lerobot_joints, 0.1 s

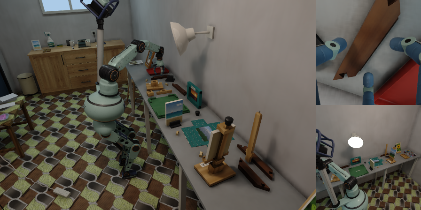R joints -36 55 53 -7 66 -51, 517 393 851, 0 -1 -100, 0 100 -1, 70, tips 0 -43 146, 37 21 147, -37 21 147. Torso joints 232. Base. Camera -124 -1601 1655, 25 83 -49, 95 -31 -4
{"j1.pos": -36.2, "j2.pos": 54.7, "j3.pos": 52.6, "j4.pos": -6.6, "j5.pos": 65.5, "j6.pos": -51.1, "grip.pos": 49, "thumb_x.pos": 0.0, "thumb_y.pos": -43.2, "thumb_z.pos": 146.3, "index_x.pos": 37.3, "index_y.pos": 21.4, "index_z.pos": 146.9, "middle_x.pos": -37.2, "middle_y.pos": 21.4, "middle_z.pos": 146.9, "t1.pos": 232.4, "forward.pos": 0.0, "left.pos": 0.0, "turn_left.pos": 0.0}

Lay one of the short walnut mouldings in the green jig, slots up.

{"j1.pos": -36.1, "j2.pos": 55.9, "j3.pos": 52.7, "j4.pos": -6.7, "j5.pos": 64.0, "j6.pos": -51.0, "grip.pos": 50, "thumb_x.pos": 0.0, "thumb_y.pos": -43.3, "thumb_z.pos": 146.3, "index_x.pos": 37.6, "index_y.pos": 21.5, "index_z.pos": 147.0, "middle_x.pos": -37.6, "middle_y.pos": 21.5, "middle_z.pos": 147.0, "t1.pos": 232.4, "forward.pos": -0.2, "left.pos": -0.2, "turn_left.pos": 0.0}
